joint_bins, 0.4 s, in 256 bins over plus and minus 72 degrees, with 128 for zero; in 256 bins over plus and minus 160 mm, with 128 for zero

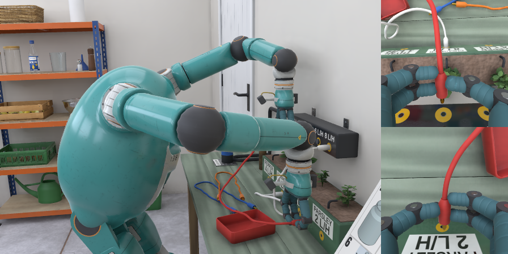R joints 86 72 -72 101 87 -79 -57, 502 -272 60, -1 0 -100, -28 96 0, 7, tips 0 -13 128, 12 11 131, -12 12 131. L joints 132 41 -95 88 115 -79 -12, 494 6 230, -1 -1 -100, -16 99 -1, 7, tips 0 9 127, 12 -15 130, -12 -15 129. Torso joints 424. Base. Camera 372 -1140 497, -15 97 -20, 99 14 -3

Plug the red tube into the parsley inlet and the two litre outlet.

124 121 126 119 124 132 125 0 128 128 128 128 128 128 128 128 128 128 128 128 127 128 128 127 0 128 128 128 128 128 128 128 128 128 128 128 128 128
